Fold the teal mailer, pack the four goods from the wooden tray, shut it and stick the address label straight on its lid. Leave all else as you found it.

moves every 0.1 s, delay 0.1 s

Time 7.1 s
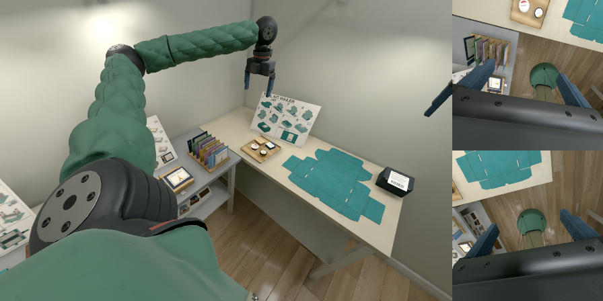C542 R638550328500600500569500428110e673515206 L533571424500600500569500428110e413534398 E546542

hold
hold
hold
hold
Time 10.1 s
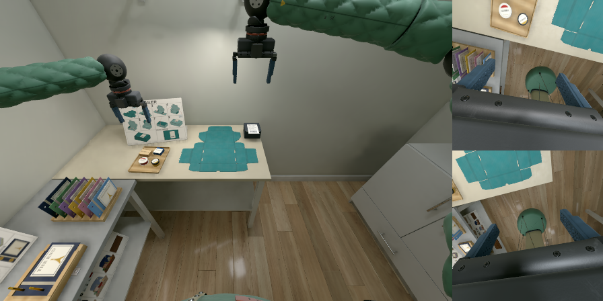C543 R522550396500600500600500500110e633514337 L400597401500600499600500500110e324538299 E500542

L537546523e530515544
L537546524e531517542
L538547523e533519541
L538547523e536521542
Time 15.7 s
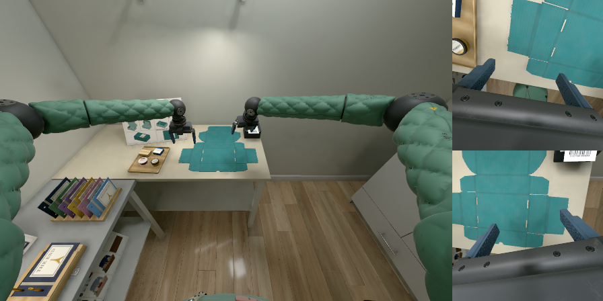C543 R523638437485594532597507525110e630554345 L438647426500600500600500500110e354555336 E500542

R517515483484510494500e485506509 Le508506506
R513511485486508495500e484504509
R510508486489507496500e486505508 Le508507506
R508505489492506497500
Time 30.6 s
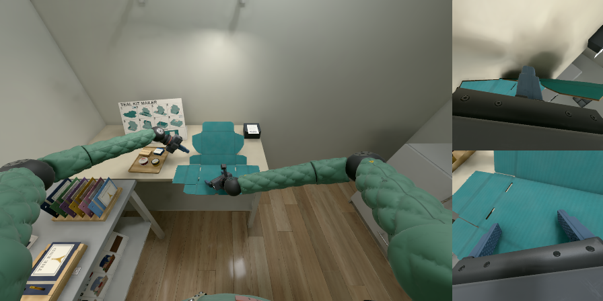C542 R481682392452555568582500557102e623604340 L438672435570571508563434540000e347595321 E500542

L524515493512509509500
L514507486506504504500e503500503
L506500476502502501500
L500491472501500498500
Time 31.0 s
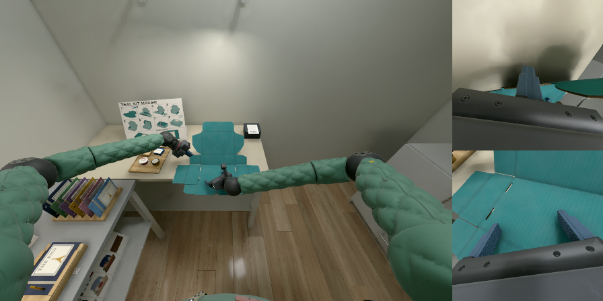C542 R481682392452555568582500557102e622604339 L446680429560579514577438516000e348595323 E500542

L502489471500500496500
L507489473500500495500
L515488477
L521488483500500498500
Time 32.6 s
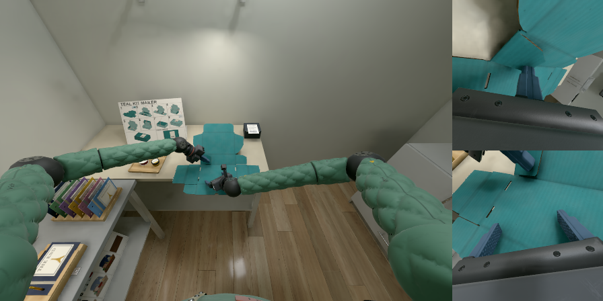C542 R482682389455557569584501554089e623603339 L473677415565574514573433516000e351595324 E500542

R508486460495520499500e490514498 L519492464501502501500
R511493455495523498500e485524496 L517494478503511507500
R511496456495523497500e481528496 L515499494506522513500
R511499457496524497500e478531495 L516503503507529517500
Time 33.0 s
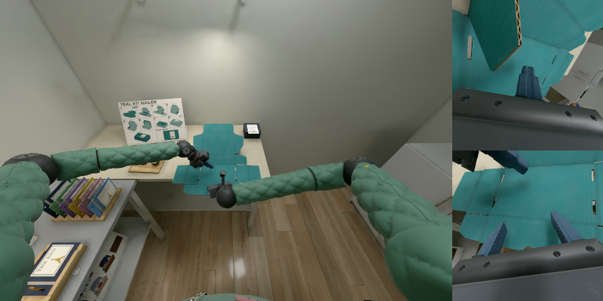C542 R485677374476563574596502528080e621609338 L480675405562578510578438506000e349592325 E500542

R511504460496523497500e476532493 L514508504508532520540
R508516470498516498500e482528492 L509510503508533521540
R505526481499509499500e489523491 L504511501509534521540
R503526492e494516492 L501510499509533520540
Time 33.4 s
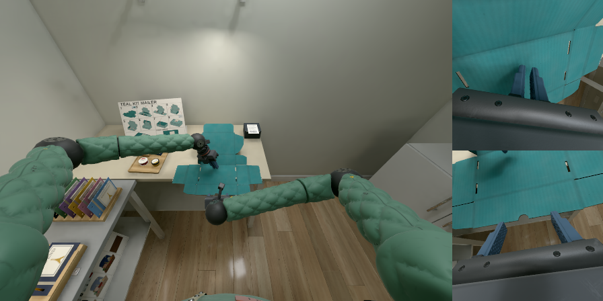C543 R489682359499567574600500502080e612621334 L484679406538592496584463460021e364587338 E500542

R502521498e497509495 L500509499509533520522
R501512499 L500508500509533521500
L500507500508531520500e539486523
L501506500505520513500
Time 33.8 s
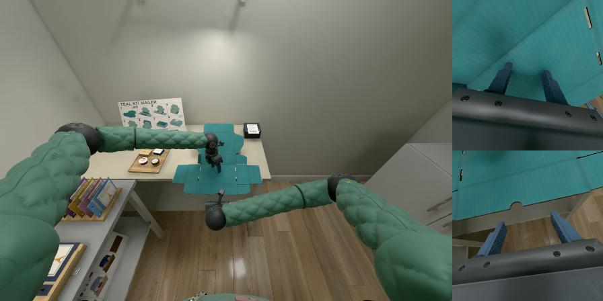C542 R489689358500567574600500500080e611626332 L484683406508600498560493420054e377580348 E500542

L500505499502508505500
L499505499
L499507499
hold
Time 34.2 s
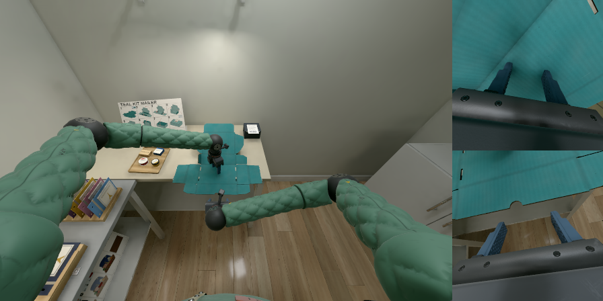C542 R489689358500567574600500500080e610626332 L483684407500600500550500413054e382577352 E500542

hold
hold
hold
R500499500
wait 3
R500500506
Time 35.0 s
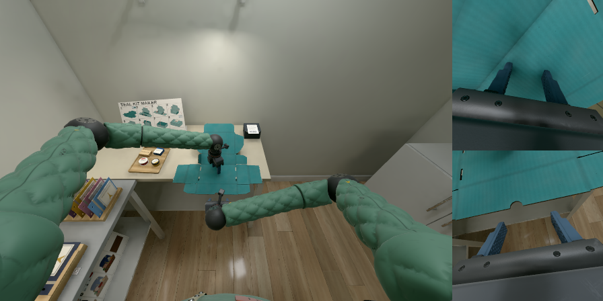C542 R489690359500567574600500500080e610626333 L484684407500600500550500413054e383577352 E500542

R500501513
R501501516500501500500
R501499515e499495505
R500492509e499493506
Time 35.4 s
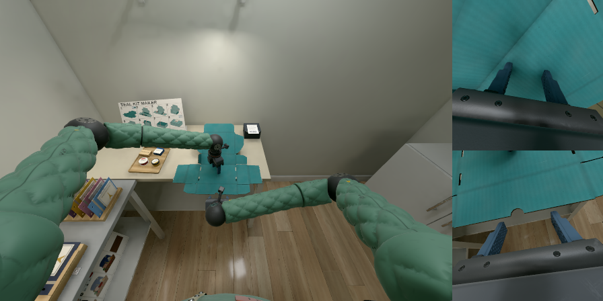C542 R489690364500567574600500499080e610626333 L484684407500600500550500413054e383577352 E500542

R500485504e500492505
R500480504e502491505
R500477507e502489506
R501475511e502487507 L500507498
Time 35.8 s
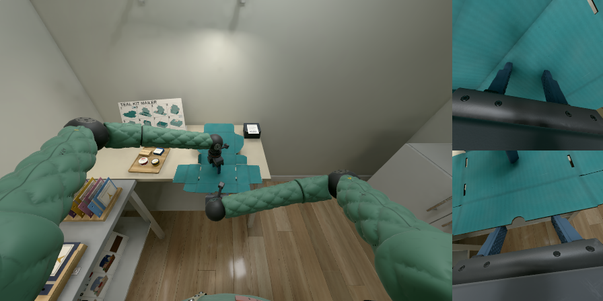C542 R489685366501567574600500499080e611623335 L484684407500600500550500413054e383577352 E500542

R501475515e502485508
R500477518502500500500
R500479521503500500500
R501483524504500500500
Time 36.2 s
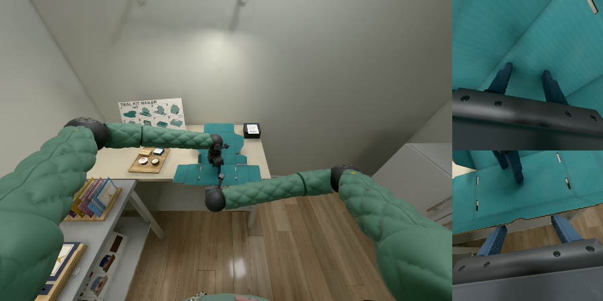C542 R489676372501567574600500499080e612617338 L484684407500600500550500413054e383577352 E500542

R501489526506500500500e499490506
R501496527506500500500e497492506
R500501528506500500500e496495504
R501507526505500500500e496500502
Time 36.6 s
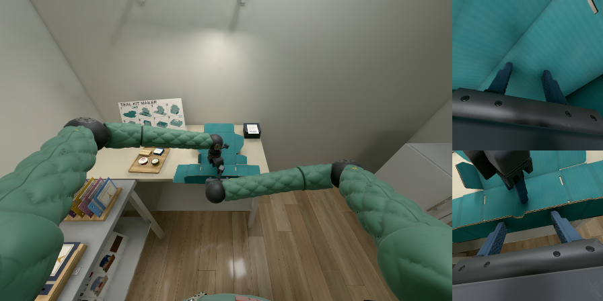C542 R489672382501562578600500499080e612614340 L484684407500600500550500413054e383577352 E500542

R501511523504500500500e495502501
R501508513
R501502504
R501495495500500500500
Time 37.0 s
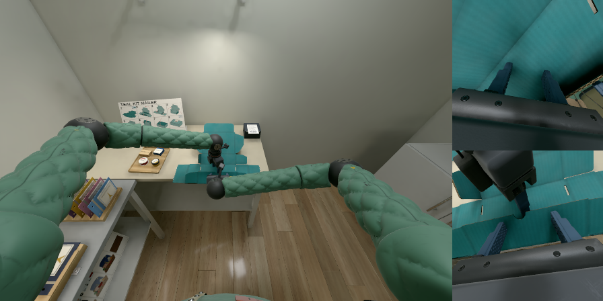C542 R489675390501558581600500499080e610614341 L484684407500600500550500413054e383577352 E500542

R501490486498500500500
R501490478497500500500
R500493475496500500500e501501499
R500498474495500500500e500501499
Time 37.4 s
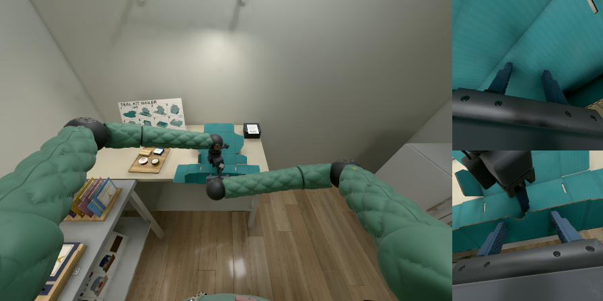C542 R489672385501560580600500499080e612614340 L484684407500600500550500413054e383577352 E500542

R501501474494500501460e504503497
R508500476489497506460e522500489
R517496480485494512460e543491482
R528493482482493516460e559483474
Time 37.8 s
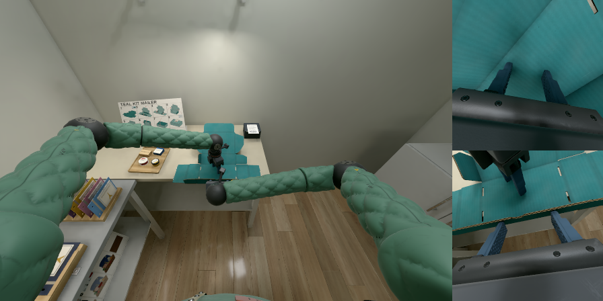C542 R490672375498568573600503500072e615614338 L484684407500600500550500413054e383577352 E500542

R535494484481493516460e563478469
R540496489481493516460e565473465
R541498493481492516500e562470463
R542500496481492516500e555468464
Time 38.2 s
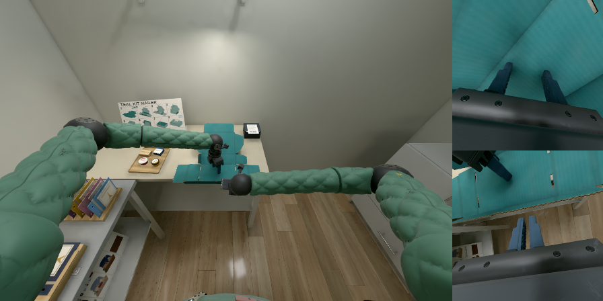C542 R503671369474582552596526506000e640606325 L483684407500600500550500413054e382577352 E500542

R541499498481493516500e547466468
R535499498482493516500e535468475
R529499499483494515500
R523499500483494514500e517487484
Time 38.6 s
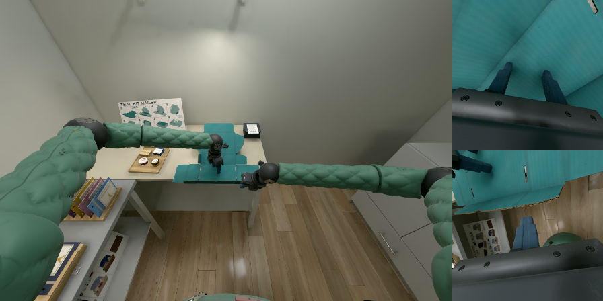C542 R519671367451584525587549506000e660593311 L483684407499600500550500413054e382577352 E500542

R518499499484494514500e510506483
R513498499487495512500e506515484
R506499499
hold
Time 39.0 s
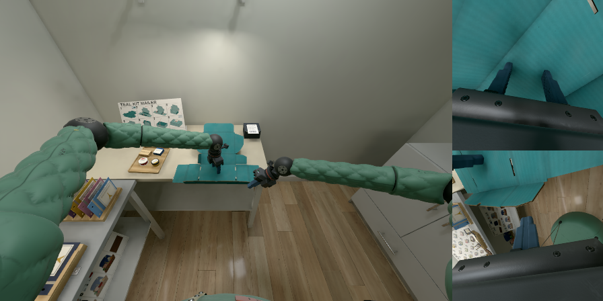C542 R528671367434575502576566500000e667592303 L483684407499600500550500413054e382577352 E500542

hold
hold
hold
hold
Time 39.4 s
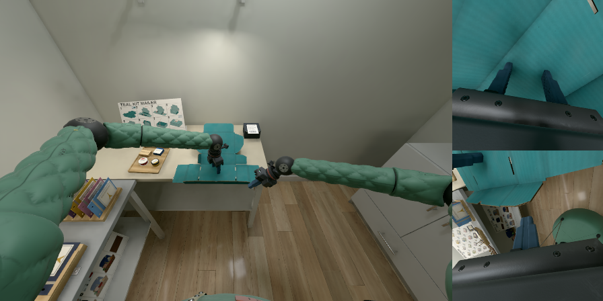C542 R528671367433575501575567499000e667592303 L483684407499600500550500413054e382577352 E500542

R499498499
hold
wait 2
R495510503
R492521508
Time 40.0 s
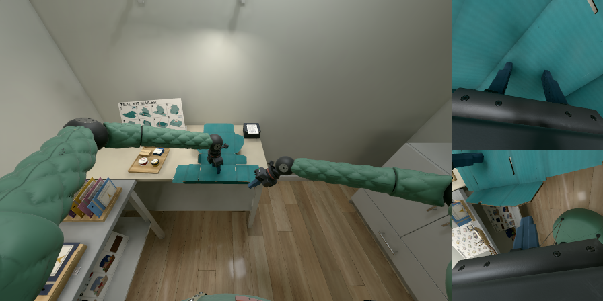C542 R528671367433575501575567499000e667592303 L483684407499600500550500413054e382577352 E500542

R491522513
R494515518500500500500
R499504522
R501495525
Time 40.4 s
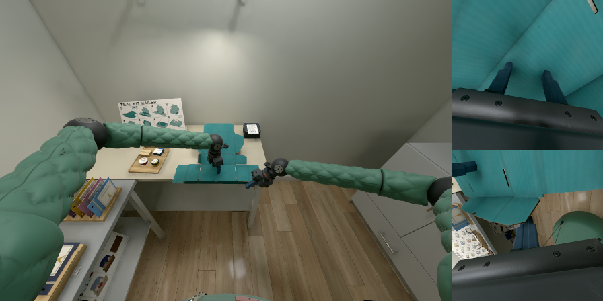C542 R526679373433574500574567499000e662598306 L483684407499600500550500413054e382577352 E500542

R498489527e487499517
R492487526
R484488523
R478490518
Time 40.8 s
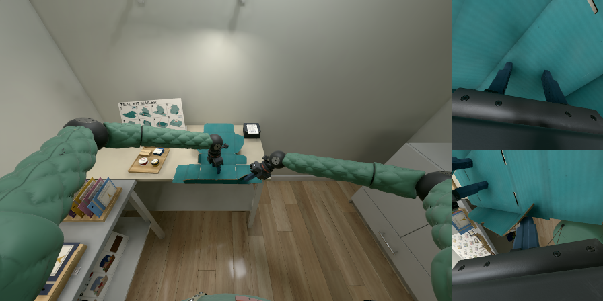C542 R525677384433574500574567499000e658597312 L483684407499600500550500413054e382577352 E500542

R473493512
R470495506
R470499499e479505519
R471501493
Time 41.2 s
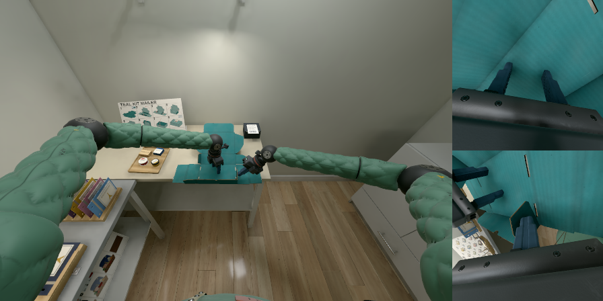C542 R514674390433575500575567499000e651599319 L483684407499600500550500413054e382577352 E500542

R474504486
R478507482
R487505486
R496501497
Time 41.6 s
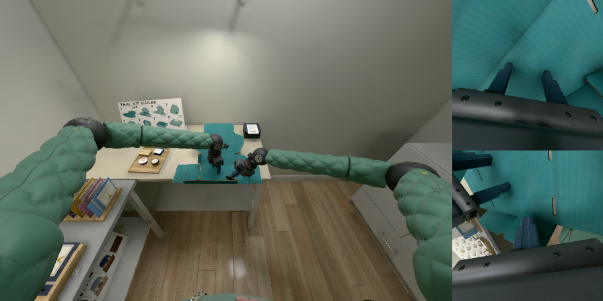C542 R504676385433575500575567499000e646600323 L483684407499600500550500413054e382577351 E500542

R501499516
R503499533e485503512
R507498545e482503514
R516498548e485503511
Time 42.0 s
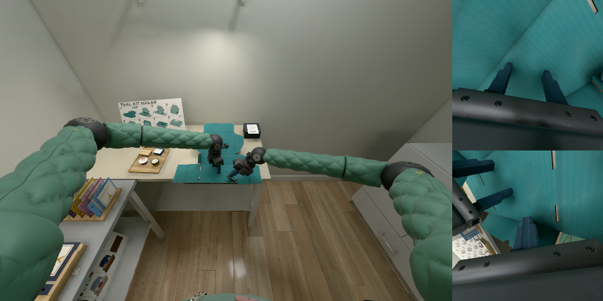C542 R503677391433574500574567499000e643601326 L483684407499600500550500413054e382577352 E500542

R533496537500505498500e501497501
R548494520500510497500e518489490
R556492511500513496500
R556492513500513496500
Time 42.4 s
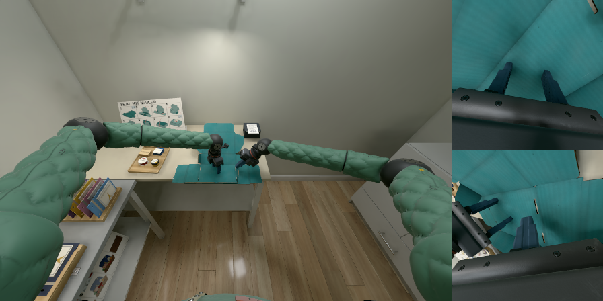C542 R517676406435576504576565494000e645598325 L483684406500600500550500413054e382577351 E500542

R543496527500509496500
R527499543500505498500e487502512
R508501552e471506525
R493504553e461511531
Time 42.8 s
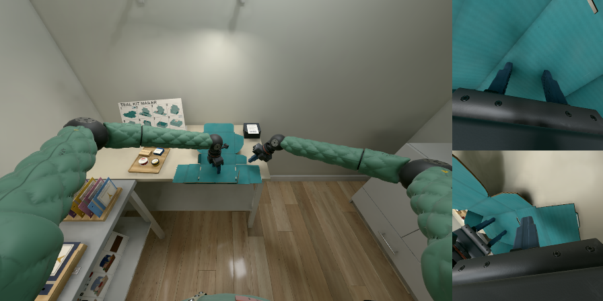C542 R535674418440579513577562483000e650594322 L483684407499600500550500413054e381577352 E500542

R477511537
R469515518
R478509495
R491500479
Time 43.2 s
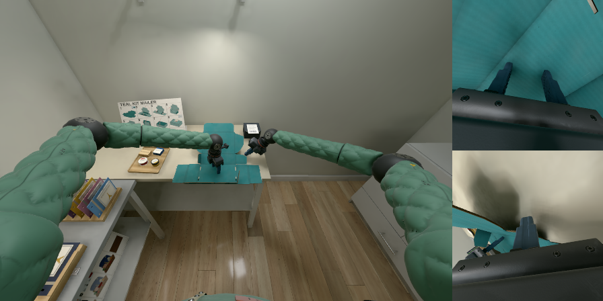C542 R528679434440579513577562483000e637599331 L483684406499600500550500413054e382577351 E500542

R499493472501500502500
R498491470501500504500e513502488
R493489472501500505500e510501491
R487487476
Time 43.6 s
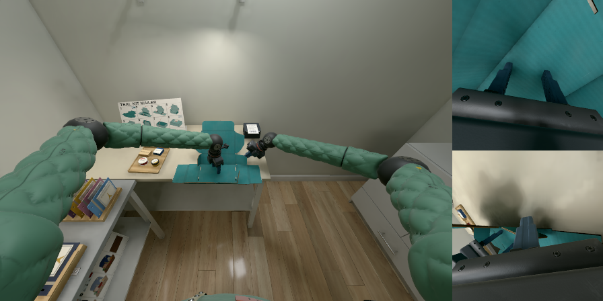C542 R526677425438577514575564483000e643598327 L483684407499600500550500413054e382577351 E500542

R481487481500499502500
R476487487
R472491492
R471495497
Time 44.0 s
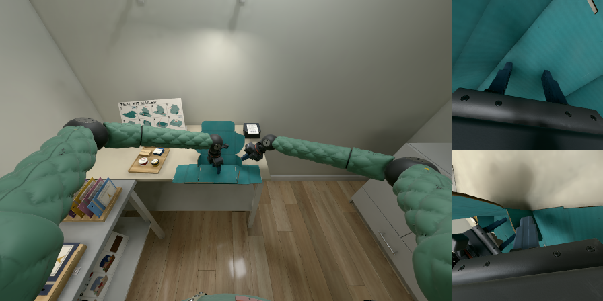C542 R519672417435575514573567484000e644597326 L483684407499600500550500413054e382577351 E500542

R472501501
R473506505e475507517
R475512508
R480513511
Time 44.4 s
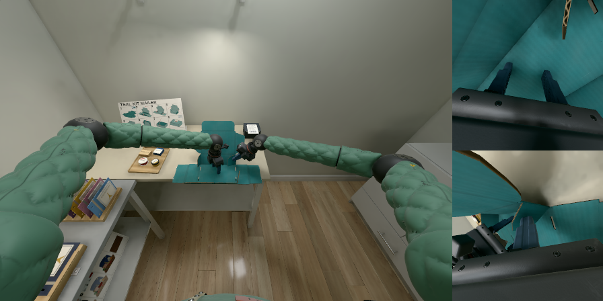C542 R508673417435575514573567484000e638598331 L483684407499600500550500413054e382577351 E500542

R489509507
R495502500 L500505498500500500486
R498499485 L498497498
R497498471 L495487498500498500500
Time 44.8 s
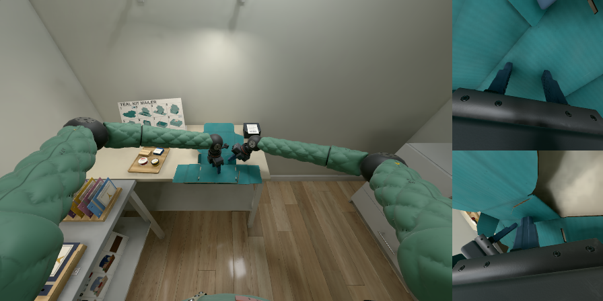C542 R503677420435575514573567484000e632600334 L483684407499600500550500413053e382577351 E500542

R496497464 L490472499495491502500
R495497464e507499495 L486462500490483504500e503485504
R496499469500499497500 L479459502486477506500
R497501478499498493500 L473460504484475507500
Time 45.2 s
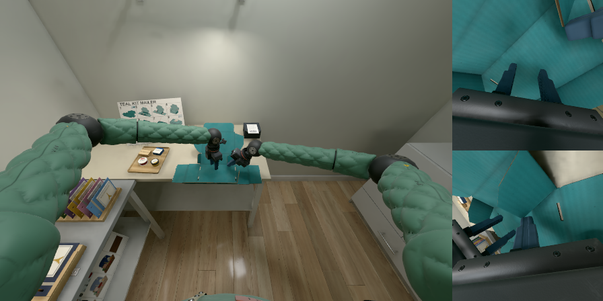C543 R501676407435575514573567484000e638599330 L479675406497600493560496420040e380572350 E500542

R496507487498496486500 L468468510484474507500
R497512492497494478540 L466474519484473508500
R498512496497493474540 L468485524483474507500e518504508
R499510498497493473540 L473493525483475507500e524509509
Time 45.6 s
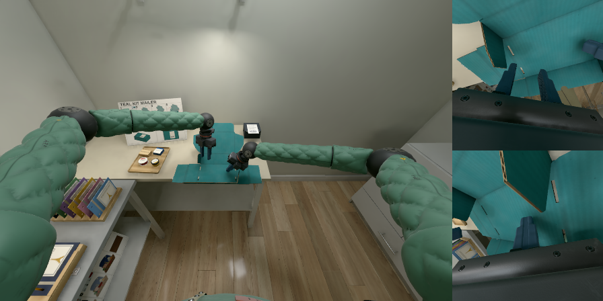C542 R500679401450586509585551487000e633594336 L467661411494595468586489450040e378567351 E500542

R500509499497492473540e451480534 L478497521484474508500e528515511
R501508499497493474500e449482531 L484498515486476507500e527517510
R503511499498494478500 L491498509491485504500
R502509499498495484500 L498500502497495502500
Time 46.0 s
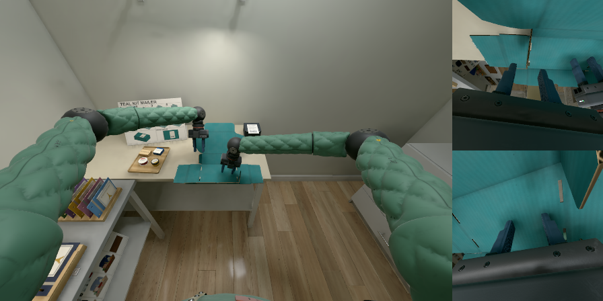C543 R500683400485599502599515495050e616584349 L458659421502584445599491488040e386570353 E500542

R502507500499497492500
hold
hold
hold
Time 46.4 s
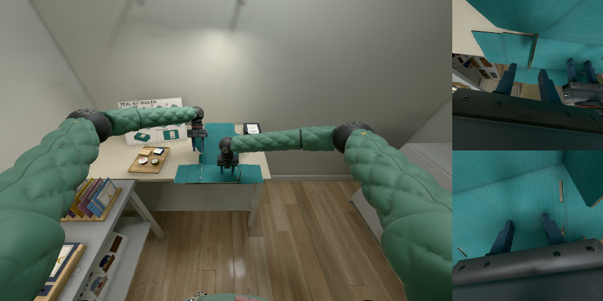C543 R501684400500600500600500499050e609582353 L457659421503582443599492493040e387571354 E500542

hold
hold
L500499499
L499500500
hold
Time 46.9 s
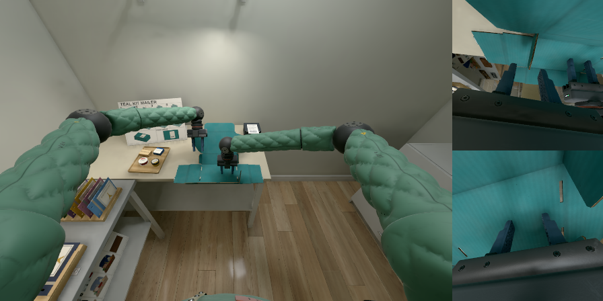C543 R500684400500600500600500499050e608582353 L457660422503582443599492493040e387571354 E500542

hold
hold
L502510490500500500490
L504522481501500500500
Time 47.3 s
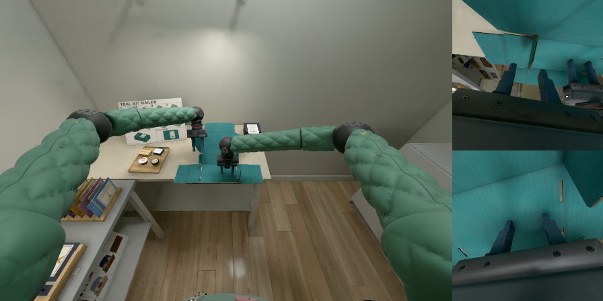C543 R500684400500600500600500499050e608582353 L457660422503582443599492493040e387571354 E500542

L504528477501499500500
L504525479501499500500
L503522482e504514499
L503516486501500500470
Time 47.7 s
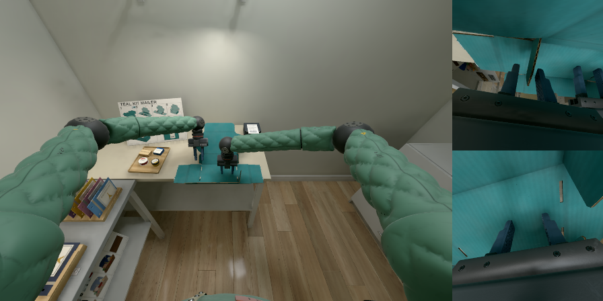C542 R501684400500600500600500499050e608582353 L458672413503583444600492494030e383577351 E500542

L502508493
hold
hold
hold
hold
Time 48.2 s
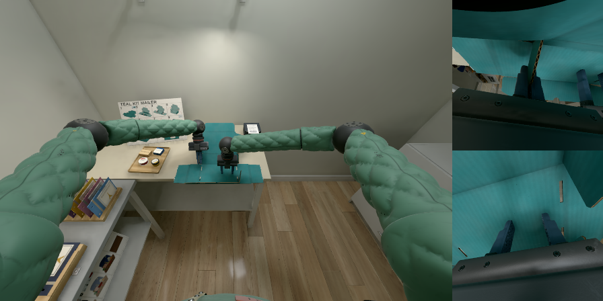C542 R500684400500600500600500499050e608582353 L458675411503583445600492494002e382578351 E500542

L501501498501499500500
L501503496508499501500
L502505494515498502500
L502506493518497502500
L502506493518497502500e486493494
